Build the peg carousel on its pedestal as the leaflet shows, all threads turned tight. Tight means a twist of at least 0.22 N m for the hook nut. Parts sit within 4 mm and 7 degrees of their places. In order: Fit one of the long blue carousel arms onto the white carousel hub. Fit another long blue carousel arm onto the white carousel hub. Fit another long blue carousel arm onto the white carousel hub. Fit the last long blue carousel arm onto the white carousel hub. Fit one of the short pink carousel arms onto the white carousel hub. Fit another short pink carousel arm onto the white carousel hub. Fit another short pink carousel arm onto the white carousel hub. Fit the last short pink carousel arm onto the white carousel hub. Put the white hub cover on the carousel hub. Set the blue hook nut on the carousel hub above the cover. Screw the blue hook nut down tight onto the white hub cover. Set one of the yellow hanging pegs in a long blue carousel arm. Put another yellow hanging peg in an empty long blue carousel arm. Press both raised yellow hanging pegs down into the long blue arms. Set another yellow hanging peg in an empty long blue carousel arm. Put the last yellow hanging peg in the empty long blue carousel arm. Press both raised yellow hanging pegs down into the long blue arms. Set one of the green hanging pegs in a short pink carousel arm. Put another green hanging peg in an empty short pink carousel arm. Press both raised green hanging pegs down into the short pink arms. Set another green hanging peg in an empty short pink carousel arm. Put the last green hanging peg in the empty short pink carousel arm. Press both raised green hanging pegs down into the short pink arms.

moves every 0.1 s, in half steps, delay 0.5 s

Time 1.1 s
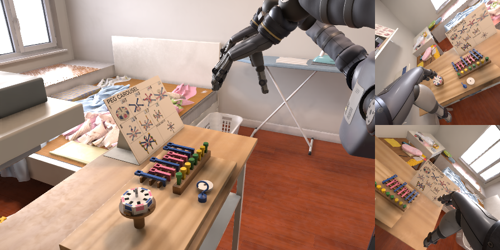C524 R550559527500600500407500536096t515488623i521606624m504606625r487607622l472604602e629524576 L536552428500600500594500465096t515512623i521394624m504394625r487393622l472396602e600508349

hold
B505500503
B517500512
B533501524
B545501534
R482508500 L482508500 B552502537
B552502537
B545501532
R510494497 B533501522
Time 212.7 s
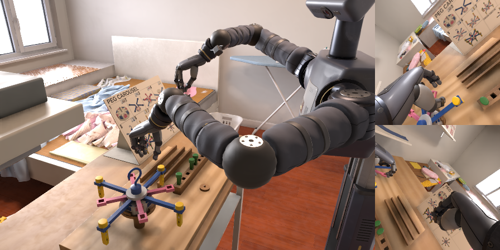C524 R499582520485599498401485500000t513543623i522550626m504551626r488551622l473553609e578542587 L475613449500600499577499437032t515477624i524430625m507430625r490459566l479461559e530569362

L542536517500554500500
L532538512500540500500
L517534508500524500500
R500500500 L506526503
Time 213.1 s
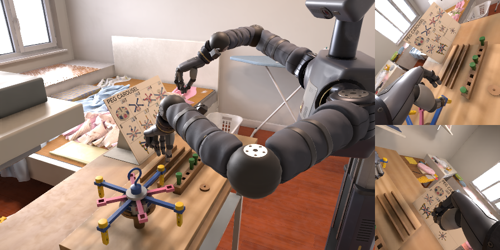C524 R499584523486599501401486502000t513543623i522550626m504551626r488551622l473553609e578543588 L488618455500600500531500405032t515477624i524430625m507430625r490459566l479461559e531572361

L502514500500502500500
hold
hold
hold
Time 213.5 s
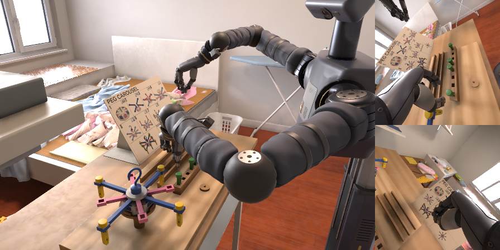C524 R499584523486599501401486502000t513543623i522550625m504551626r488551622l473553609e578543588 L495626458500600500501500400032t515477624i524430625m507430625r490459566l479461559e530577364

hold
L500514500
L500530500
L500536500
L500532500
L502524500
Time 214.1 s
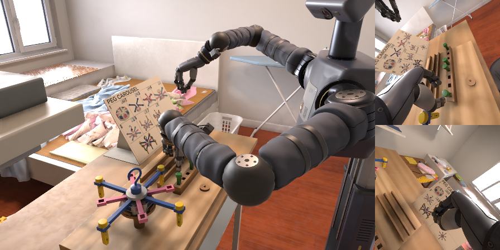C524 R499584523486599501401486502000t513543623i522550625m504551626r488551622l473553609e578543588 L495628458500600500500500400032t515477624i524430625m507430625r490459566l479461559e530578364

L502514500
hold
L500502500
hold
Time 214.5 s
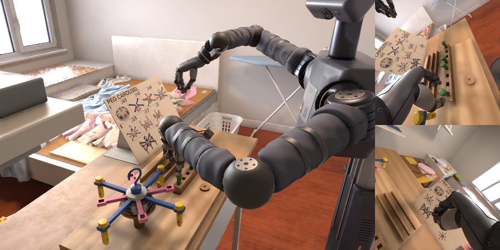C524 R499584523486599501401486502000t513543623i522550625m504551626r488551622l473553609e578543588 L495634458500600500500500400032t515477624i524430625m507430625r490459566l479461559e531581365

hold
Lt500496500i500503500m500504500
Li500504500
Lt500496500i500504500m500505500
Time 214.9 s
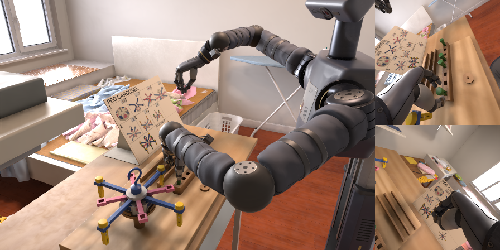C524 R499584523486599501401486502000t513543623i522550625m504551626r488551622l473553609e578543588 L495636458500600500500500400032t515477624i524430625m507430625r490459566l479461559e531582365

Lt500496500i500504500m500505500
Li500504500m500505500
Lt500497500i500504500m500505500
Lt500496500i500504500m500505500
Lt500501500i500504500m500499500
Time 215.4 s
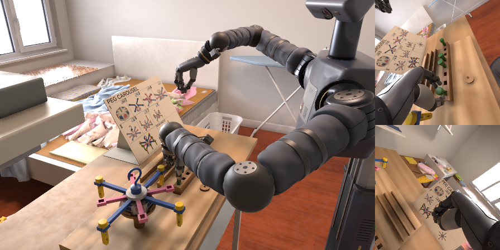C524 R499584523486599501401486502000t513543623i522550625m504551626r488551622l473553609e578543588 L495636458500600500500500400024t515473624i524434625m507434625r490459566l479461559e531582365

Ri500499500 Li500505500
Li500505500
Lt500497500i499500500m500502500
Ri500498499 Lt500491498i499501499m499504499r500500499l500500499
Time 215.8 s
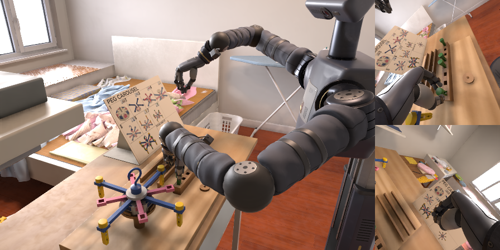C524 R499584523486599501401486502000t513543623i522550625m504551626r488551622l473553609e578543588 L495636458500600500500500400017t516471624i524438625m507439626r490459566l479461559e531582365

L500498500r500500497l500500497
L500488500e498490500
L500476500i499504498m500504498r500500497l501500497e498484498
L500462500t501492498i499505498m500505498r500500497l501499498e498478496
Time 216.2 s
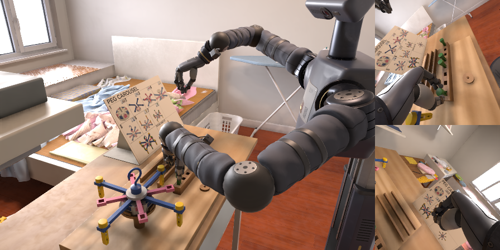C524 R499584523486599501401486502000t513543623i522551626m504551626r488551622l473553609e578543588 L495636458500600500500500400017t515472625i524442626m507438625r490459566l479461559e531582365

L500446496500502500500l501499498
L497430478500516500500t501491498r499500497l500500498
L492422455498532498500l500500498
L487420431496550500500t500490497r500499497l500500498
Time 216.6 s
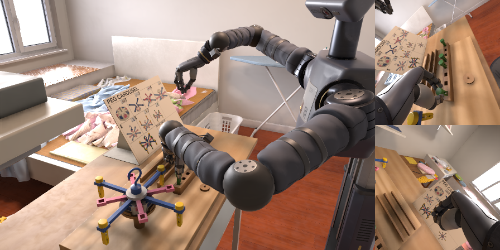C524 R499584523486599501401486502000t513543623i522550625m504551626r488551622l473553609e578543588 L495634458499600500500500400015t515469624i524441625m506439625r491460563l479461556e530580365

L485424415496564500500t501489497i499505499m500505498l500499498
L482434407494568499500t501488497m500506498r500499498
Ri499498500 L483444409494566499500i499506498r499499498l500499499
L487464425494558499500l500499499e490476513
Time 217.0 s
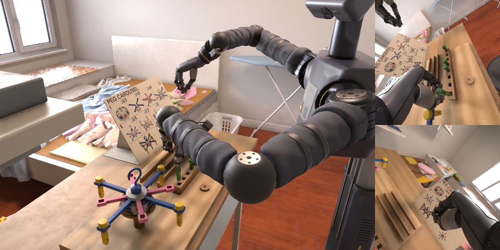C524 R499584523486599501401486502000t513543623i522550625m504551626r488551622l473553609e578543588 L495620453500600499488499401014t515469624i524441625m506439625r490460559l479460554e531574363

L491484443496544499500e491484511
L494506467496526499500e497498506
L499520488e497502504
L500514498e500500500
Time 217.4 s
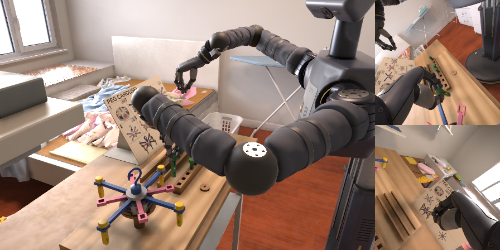C524 R499584523486599501401486502000t513543623i522550626m504551626r488551622l473553609e578543588 L491605433498600497443496418014t515469624i524441625m506439625r490458557l479459552e530569363

L500504500e500502500
hold
hold
hold
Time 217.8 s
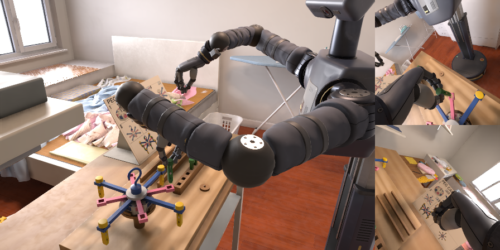C524 R499584523486599501401486502000t513543623i522550626m504551626r488551622l473553609e578542588 L490605425498600495426495432014t515469624i524441625m506439625r490458556l478459551e529568364

Rt500501500 L500502502500504504500
L500504502501508506500
L500510502500506504500
L500512502
Ri500497499 L500512502
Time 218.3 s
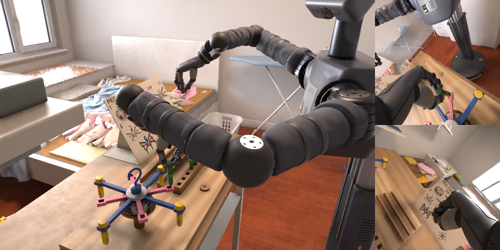C524 R499584523486599501401486502000t513543623i522550626m504551626r488551622l473553609e578543588 L490605425498600495427495432014t515469624i524441625m506439625r490458556l478459551e529568364

L500510502
L500510498504500500500t500489496m500506497r500499500
Ri499498499 L499508494510500497500
L497508492507500495500
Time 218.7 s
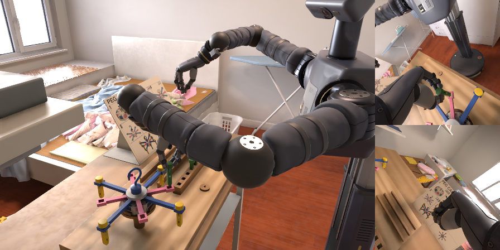C524 R499584523486599501401486502000t512543623i522550626m504551626r488551622l473553609e578543588 L490607426495600495424493435014t515469624i524441625m506439625r490458556l478459551e529569365

L497506494506500497500
L500504498
hold
hold
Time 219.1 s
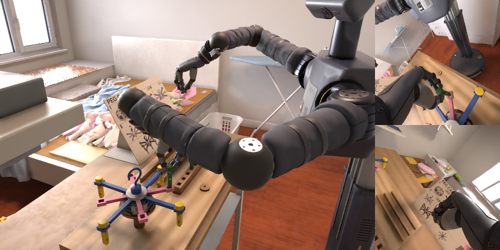C524 R499584523486599501401486502000t512543623i522550625m504551626r488551622l473553609e578543588 L490609426496600498424496435014t515469624i524442625m506439625r490457556l478459551e529570364

Lt500491498i499503499m500504498
Lt500497500i500501500m500501500
Lt500501500i500499500m500499500
Lt500502500i500498500m500498500
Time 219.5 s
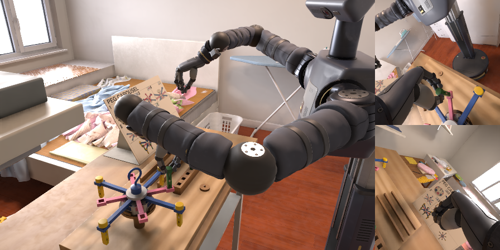C524 R499584523486599501401486502000t512543623i521550625m504551626r488551622l473553609e578543588 L490610425497600501424498435014t515469624i524442625m506439625r490457556l478459551e530571363

Lt500503500i500497500m500497500
Lt500504500i500496500m500496500
Lt500506500i500492500m500493500r500501502l500500503
Lt500503500i500492500r500502506l500501503
Lr500501504l501502506
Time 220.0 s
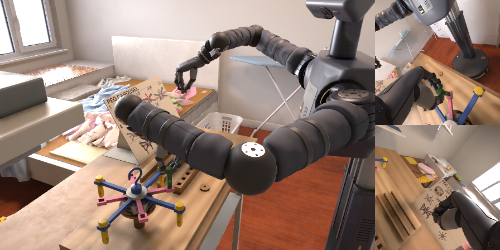C524 R499584523486599501401486502000t512543623i521550625m504551626r488551622l473553609e578543588 L490610425497600501424498435017t515471624i524440625m506438625r490457556l478459551e530571363

Rt500500499 Ll500501504
L500496500r500500502
L500480500l500500502
L500466502500498500500r500500502
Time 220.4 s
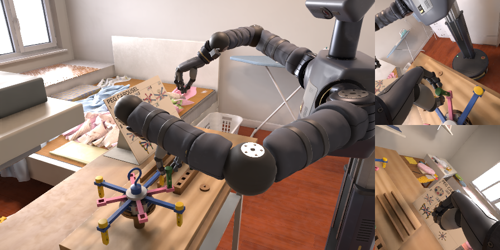C524 R499584523486599501401486502000t512543623i521550625m504551626r488551622l473553609e578543588 L490610425497600501424498435028t515476624i524434625m506432625r490458557l478459552e530571363

L506466515500482498500r500500502
Rt500501500 L510474531500462498500r500500502l501500501
L513484543502446500500r500500502
L517494552502438500500e522494469
